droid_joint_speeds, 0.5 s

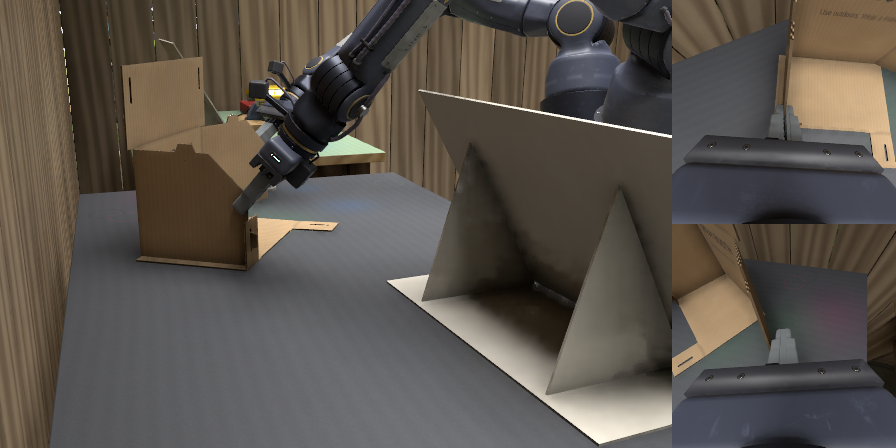R joints 30 66 30 73 23 13 87, 707 -176 110, 64 52 -57, 63 -77 0, 0. L joints 13 54 4 87 35 -3 111, 666 228 98, 64 -16 -75, -24 -97 -1, 2. Torso joints 569. Base. Camera 522 1200 351, 1 -96 -28, -100 -1 0

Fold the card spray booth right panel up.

[0.09, 0.00, 0.29, 0.65, 0.03, -0.65, -0.12, 1.00, -0.05, -0.04, -0.05, 0.01, 0.02, 0.03, 0.01, 1.00, 0.000, 0.000, 0.000, 0.000]
